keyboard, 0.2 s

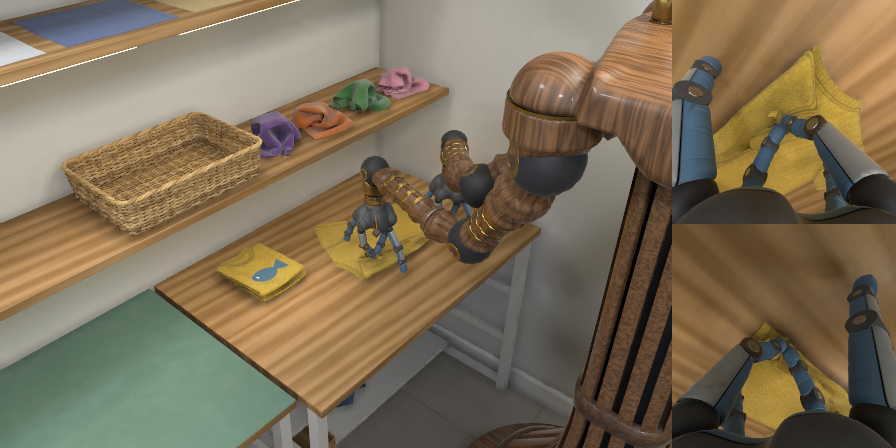R 329 1167 1761, 0 100 0, -71 0 -70, 0, tips 0 -9 179, 123 0 175, 0 10 179, -126 0 173. L 84 1162 1598, 0 100 0, -71 0 -70, 0, tips 0 7 179, 115 0 177, -1 -10 178, -116 0 177. Base. Camera 1196, -2 55 83, 100 3 0

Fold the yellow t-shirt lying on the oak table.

R> r4 L> d2 r10 s2
